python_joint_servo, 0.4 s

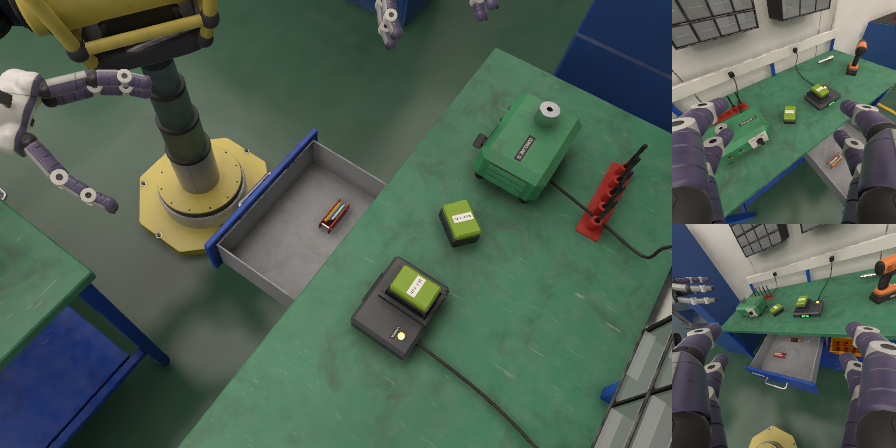R joints 76 52 -42 127 -89 57 -55, 623 -100 525, 43 82 -37, 76 -55 -34, 202, tips 29 -117 235, 29 116 235, -29 116 235, -29 -116 235. L joints 23 78 31 136 -103 90 -57, 570 589 557, 89 -1 -45, -5 -99 -9, 187, tips 29 106 235, 29 -106 235, -29 -106 235, -29 106 235. Torso joints 513. Camera 1310 22 1327, -42 20 -88, 38 92 3
right.servo_j([1.322, 0.905, -0.736, 2.215, -1.558, 1.001, -0.962])
right.gripper.move(0.202)
right.move_thumb(0.029, -0.117, 0.235)
right.move_index(0.029, 0.116, 0.235)
right.move_middle(-0.029, 0.116, 0.235)
right.move_ring(-0.029, -0.116, 0.235)
left.servo_j([0.407, 1.361, 0.539, 2.368, -1.799, 1.563, -1.001])
left.gripper.move(0.187)
left.move_thumb(0.029, 0.106, 0.235)
left.move_index(0.029, -0.106, 0.235)
left.move_middle(-0.029, -0.106, 0.235)
left.move_ring(-0.029, 0.106, 0.235)
torso.move(0.513)

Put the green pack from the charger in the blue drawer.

right.servo_j([1.322, 0.905, -0.736, 2.215, -1.558, 1.001, -0.963])
left.servo_j([0.350, 1.324, 0.436, 2.322, -1.929, 1.457, -1.042])
left.gripper.move(0.162)
left.move_thumb(0.029, 0.096, 0.235)
left.move_index(0.029, -0.090, 0.235)
left.move_middle(-0.029, -0.090, 0.235)
left.move_ring(-0.029, 0.090, 0.235)
